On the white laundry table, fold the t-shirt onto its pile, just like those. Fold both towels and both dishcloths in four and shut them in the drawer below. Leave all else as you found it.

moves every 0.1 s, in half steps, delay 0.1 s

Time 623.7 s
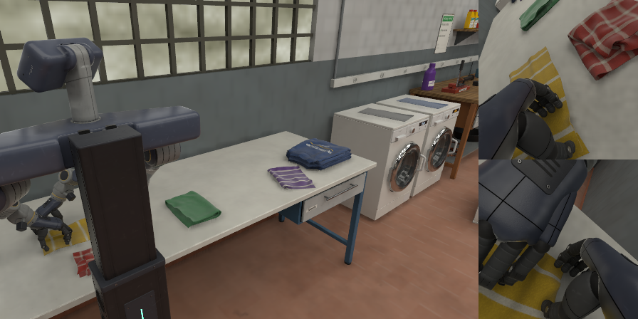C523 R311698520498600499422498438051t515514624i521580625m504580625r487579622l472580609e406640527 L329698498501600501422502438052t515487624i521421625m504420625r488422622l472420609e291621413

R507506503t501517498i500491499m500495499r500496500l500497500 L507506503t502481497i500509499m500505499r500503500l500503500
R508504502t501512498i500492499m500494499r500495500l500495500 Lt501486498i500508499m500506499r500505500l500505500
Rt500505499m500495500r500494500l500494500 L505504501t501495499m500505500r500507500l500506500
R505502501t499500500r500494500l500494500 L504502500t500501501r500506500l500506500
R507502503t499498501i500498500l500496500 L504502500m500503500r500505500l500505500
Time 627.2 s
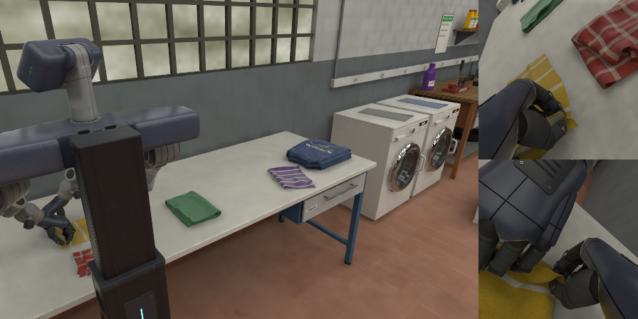C523 R316698523498600499422497437002t517543622i521559624m504561625r487557622l472559609e411642529 L334698502502600502422503438002t516457621i521441624m504438624r488442621l472440609e291621417

R509484504t500508497i500494498m500496499l500499500 L509484504t501493497m500503499
R511484507r500499500 L510484505l500501500
R512482509 L514484508
R515482510i499493498 L515482510
R513482511t500509497 L515482510
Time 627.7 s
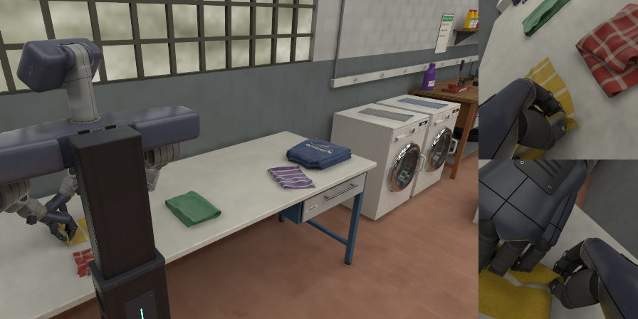C523 R318694525498600499422498437001t517544622i521559624m504560625r487556622l472558609e413642530 L336695503502600502422503438002t516457621i520441624m504439624r488442621l472441609e290619419

R515484510 L515482510
R515480510m500497499l500499500 L515482510
R516480511i500492498m500496499r500499500 L518482510499500503500e496482524
R517478513 L519480512498500504500e494472532
R520478514498500501500t500510496i500492497 L520478514498500504500e496476533
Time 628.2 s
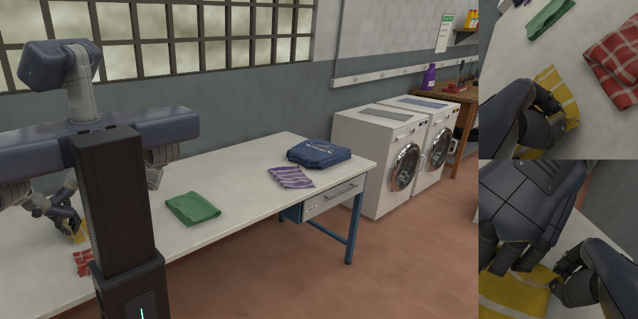C523 R322690528498600499422497437000t517544622i521559625m504559625r487556622l472557609e417642532 L340690507501600501422502438002t516457621i520441624m504439624r488442621l472441609e290616424

R520478514i500492497r500499500l500499500 L520478514498500504500e500482531
R520478514499500503500t500511496 L522478513496500505500
R519478512 L522478513496500505500
R519478512498500501500e513494513 L522478513498500504500
R520478514498500501500m500496498 L520478514498500504500
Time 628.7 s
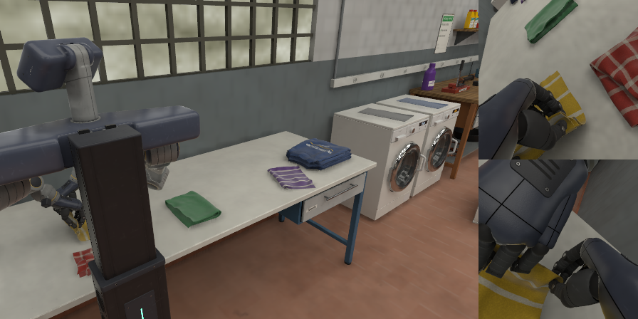C523 R327684532496600498422496437000t517544622i521558625m504559625r488554622l472556609e421643534 L345684510497600498422497438002t516457621i520441624m504439624r488442621l472441609e289609432

R521486515498500504500i499491497 L521486515496500505500
R522494517494500506500 L521494515494500506500
R524496516494500506500 L523496514495500508500
R521498515495500508500 L523498514495500508500
R519504512495500508500r500499500 L520506514496500505500e514490538
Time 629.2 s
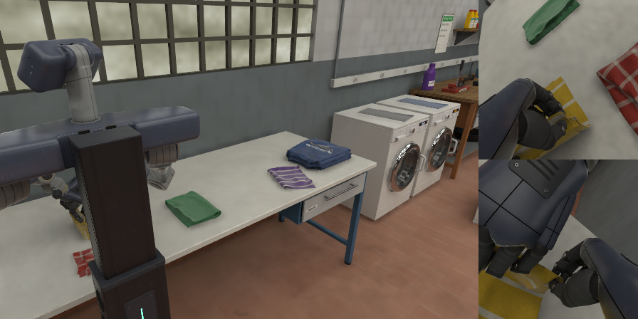C523 R332681536492600494422490438000t517544622i521559625m504559625r488554622l472556609e427644535 L350681515492599494422490438002t516457621i520441624m504439624r488442621l472441609e291605442

R516512511496500505500 L516512511496500505500e514494534
R516516511497500502500 L515514510497500507500
R515516510497500502500 L515516510
R515516510496500505500 L515516510498500504500
R515516510496500505500 L516514507496500505500
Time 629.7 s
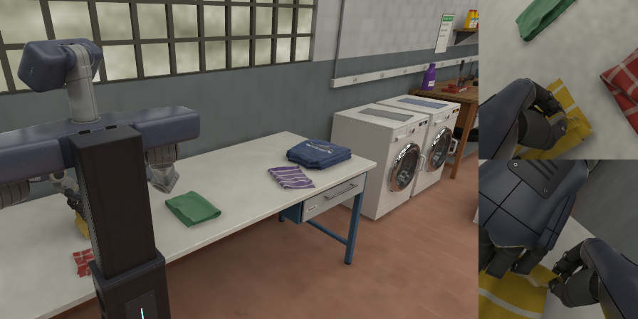C523 R337684540488599490423484438000t517544622i521559625m504559625r488553622l472556609e431646533 L354684518487599490423484438002t516457621i520441624m504439624r488442621l472441609e295604451

R515516510498500504500 L517514508496500505500
R512514509498500504500 L514514508498500504500
R508508505 L509510504499500503500
hold
hold
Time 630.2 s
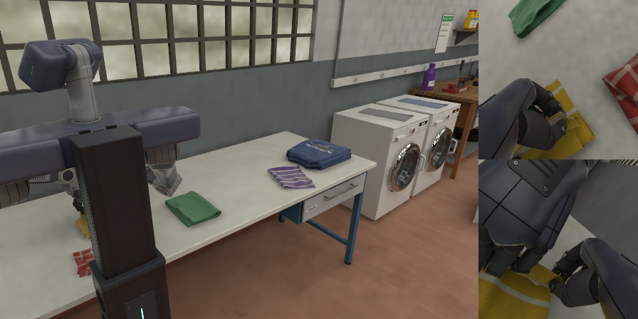C523 R340688542484598487424480439000t517544622i521559625m504559625r488553622l472556609e433648532 L358688521483598487424479439002t516457621i520441624m504439624r488442621l472441609e298605457

hold
hold
hold
R499496498
hold
hold
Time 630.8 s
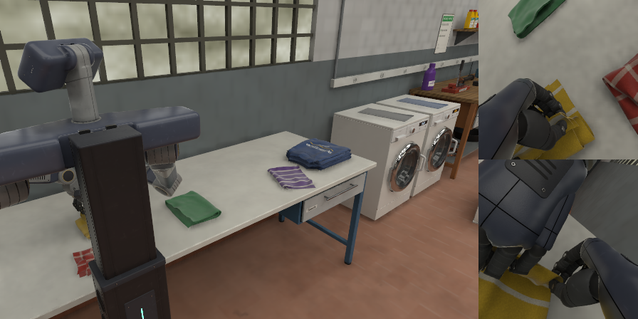C523 R339687542484598487424480439000t517544622i521559625m504559625r488553622l472556609e433648532 L358688521483598487424479439002t516457621i520441624m504439624r488442621l472441609e298605457

hold
R501502502499500503500t501519491i499486495m501494498 L503502501t502484493i500511496m500504499
R503506505t502526486i499482493m501491497 L503506505498500501500t503477488i500515494m500506498
R504508507t503527485i499482492m501491496 L503508505t503476488m500507498r500501500
R502508508i499481492l500499500 L505508504i499516494
R501508506498500501500m500491496 L505508504r500502500l500501500
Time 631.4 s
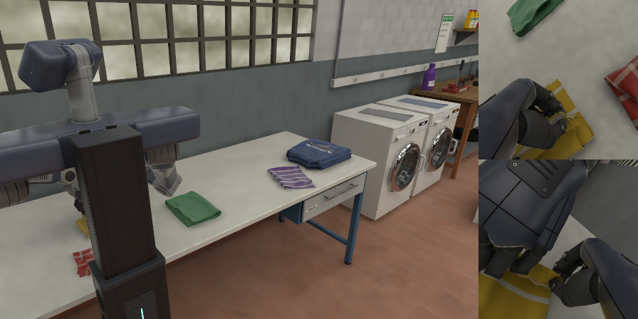C523 R340689544483598487424479439000t517545622i521559626m504558625r488553622l472556609e433648532 L358689522483598486424478439000t516456621i522441624m504440624r488442621l472441609e299606458

R501506506t502524488i498482493m500492497 L505508504499500503500m501508497
R502504503t500517493i498486495m500494498r500499500 L503504501t502479489i499515494r500502500l500502500
Rt500513494i499488496m500495498 Lt502483492i499513496m500506498
Rt499508497i500490497m500497499r500501500l500501500 Lt501488495i499510497m500504499
Rt498498500i499495498m500499499r500504500l500504500 Lt501491497i500509498m500503499
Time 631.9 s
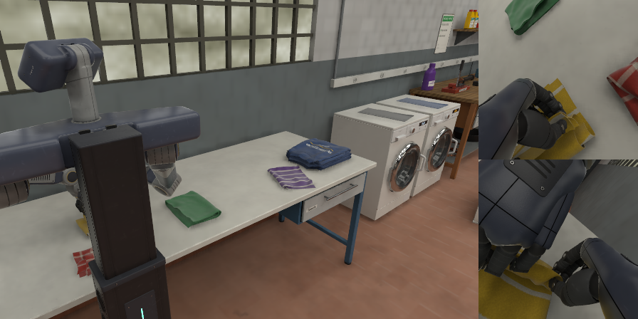C523 R340690545483597486424478439000t517545622i522559626m504557625r488553622l472555609e432648532 L358691523482597486424477439001t516456622i521441625m504440625r488444622l472443609e301607460

Rt498492502i499499499m500501500r500506500l500505500 Lt500494498i500507498r500502500
Rt498491502 Lt500496499i500505498m500502499
Rt498492501 Lt500498500i500504499m500502500l500501500
Ri500502500m500502500r500503500l500503500 Lt500499500i500503499m500501500
Lt500501500i500502500r500499500l500499500
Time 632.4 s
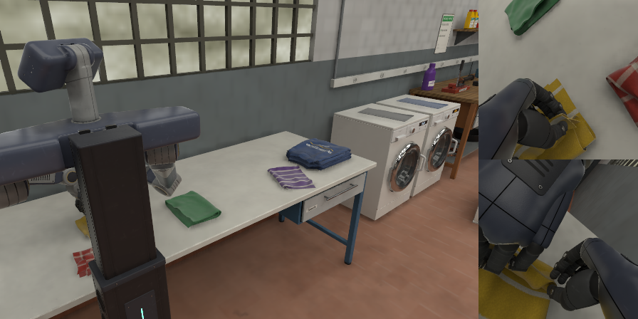C523 R340690545483598486424478439009t515534624i521558625m504558625r488559622l472560609e432648532 L358691523482597486424477439003t516459623i521441625m504440625r488446622l472444609e301607460

Lt499505501i500500499m500500499r500496500l500496500
Lt499507501i500498500m500499500r500494500l500494500
Lt500506501l500495500
hold
Rt500498500i500503500m500502500r500502500l500502500 Lt500503500i500498500m500498500r500497500l500497500
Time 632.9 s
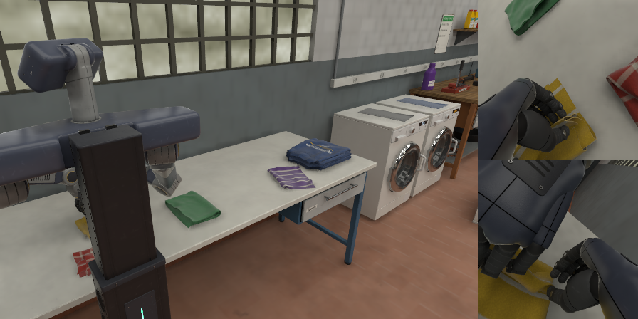C523 R340690545483598486424478439012t515533624i521560625m504560625r488561622l472563609e432648532 L358691523482597486424477439011t515466624i521440625m504440625r488440622l472438609e301607460

Li500498500
R501498497 Lt500502500
hold
Rt500498500i500502500m500503500r500502500l500502500 Lt500503500i500498500m500498500r500498500l500498500
Lt500502500
Rt500498500i500502500m500503500r500503500l501503500 Lt500503500i500497500m500498500r500497500l500497500
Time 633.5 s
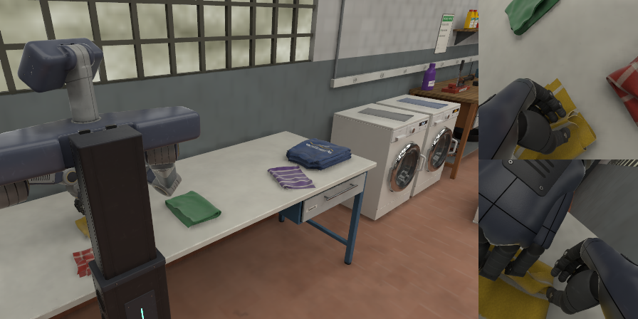C523 R340690545483598486424478439017t515531624i521563625m504562625r487563622l472565609e432648532 L358691523482597486424477439017t515469624i521438625m504437625r488437622l472435609e301607460

R501492497502500499500 L501492497501500497500
R500484496503500498500t500498500i500502500m500502500r500502500l500502500 L498484497502500496500t500502500i500498500m500498500r500498500l500498500
R498480497502500496500 L498482497503500498500e492492491
R498480497502500496500 L500482496504500495500e492490491
R496478493506500494500 L497478495506500491500e485500476
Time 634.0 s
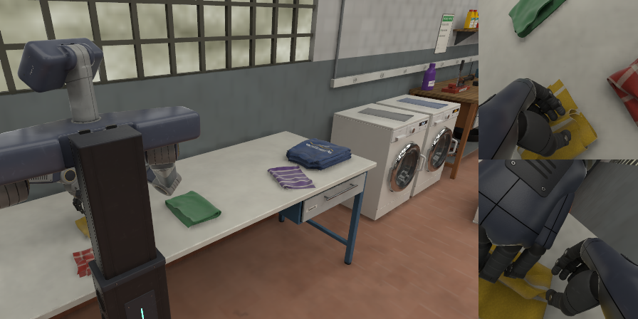C523 R340688545484598488424480439023t514528624i521566625m504566625r487567622l472568609e432647532 L358688523484598488424479439023t515472624i521434625m504434625r488434622l472432609e299606458

R496474493508500490500 L493472492511500487500e480510463
R495470491509500488500 L492470491512500486500e477508458
R492470491509500488500 L492472491512500486500e481514458
R492470491510500489500 L493472492512500486500e484516458
R496474493508500490500 L496472493511500487500e488518461
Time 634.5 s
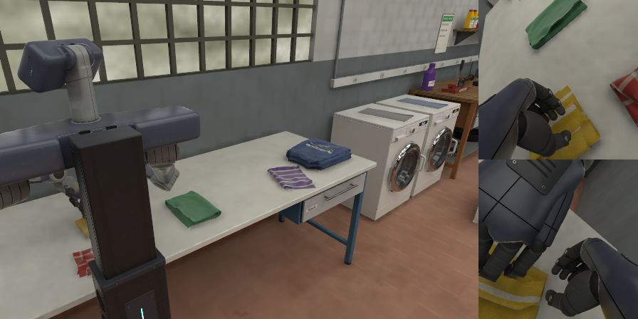C523 R338681544493600494422491438024t514528624i521566625m504566625r487567622l472569609e430643536 L357681522495600497422494438023t515472624i521434625m504434625r488433622l472432609e294607449

R498484497506500494500 L499484494506500491500e494512478
R499492498 L501494497e499504494
Le501502502
hold
hold
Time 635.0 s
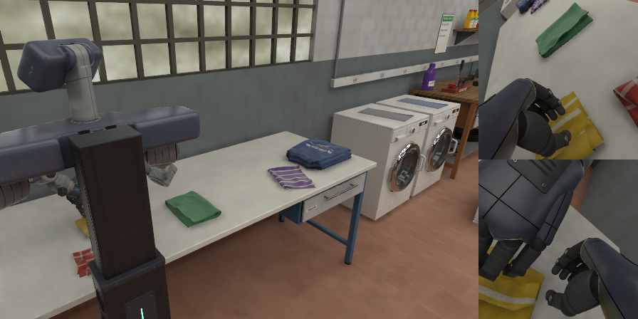C523 R338677543498600499422498437024t514528624i521566625m504566625r487567622l472569609e428641538 L356678521502600502422503438023t515472624i521434625m504434625r488433622l472432609e292609443

hold
R502500496 L501500497
hold
L501500497
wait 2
R499512491t501502500i500498500m500498500r500498500l500498500 L498512497502500499500t500499500r500502500l500502500
R496524486501500497500t501506499i500499500m500499500r500496500l500496500 L494524494t501494499i500502500m500501500r500504500l500504500
